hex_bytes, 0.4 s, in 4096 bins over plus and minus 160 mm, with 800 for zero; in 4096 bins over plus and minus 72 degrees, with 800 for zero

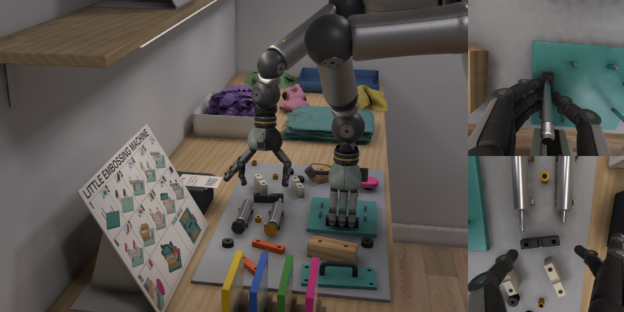R 78 697 1660, -1 98 -17, -99 0 10, 93, tips 0 -56 145, 23 100 132, 0 55 146, -23 103 129. L 262 720 1476, -1 100 -1, 19 1 98, 15, tips 0 17 145, 23 -16 147, 0 -16 146, -23 -15 147. Base. Camera 765, 0 35 94, 100 1 0

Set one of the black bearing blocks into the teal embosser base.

8407668088038027DB3FE8008008008008367CC8008008008008008008018047EC800800800D678008338068007D28038007D28038007D2803800800800
